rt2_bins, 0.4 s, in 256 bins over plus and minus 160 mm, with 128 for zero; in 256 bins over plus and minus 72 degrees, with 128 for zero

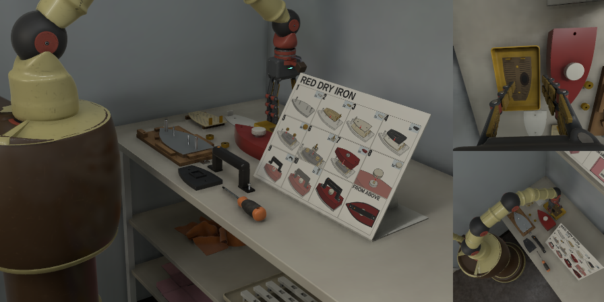R 732 -155 79, 1 0 -100, -99 16 -1, 64. Base. Camera -668 -1412 701, 63 68 -37, 74 -68 1

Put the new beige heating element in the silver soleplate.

0 96 208 131 128 128 128 130 128 128 128
